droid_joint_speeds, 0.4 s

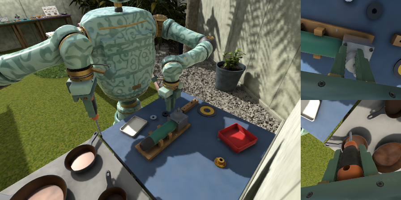R joints 91 65 -69 120 147 -136 -136, 399 -309 271, -1 -3 -100, 88 -47 1, 30. L joints 84 18 -90 103 113 -109 127, 411 26 118, -1 1 -100, -11 99 1, 17. Torso joints 345. Base. Camera 839 -375 585, -67 45 -58, 59 81 -5

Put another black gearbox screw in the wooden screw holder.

[0.00, 0.00, 0.00, 0.00, 0.00, 0.00, -0.01, 1.00, -0.07, -0.07, -0.02, -0.10, -0.10, 0.05, -0.05, 0.84, 0.000, 0.000, 0.000, 0.000]
